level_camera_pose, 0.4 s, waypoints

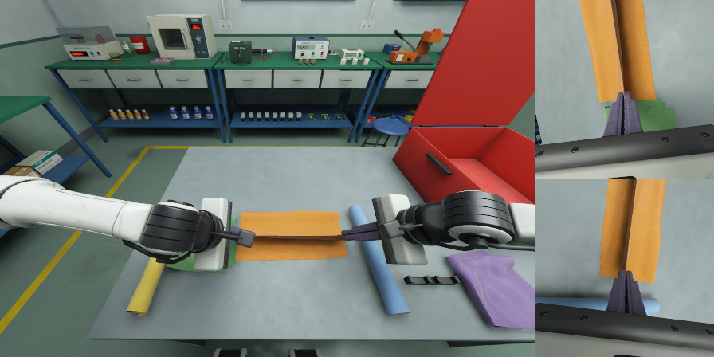R 216 446 231, -29 89 36, 1 -37 93, 2. L -74 447 231, 21 89 41, 0 42 -91, 2. Base. Head 0 45. Camera 1304, 0 71 71, 100 0 0
R554612308471589536501463593002 L481612308521589541500542409002 B500500500 E500500

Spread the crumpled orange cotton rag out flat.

R553618303471588538501460592000 L480618303521587545500546411003
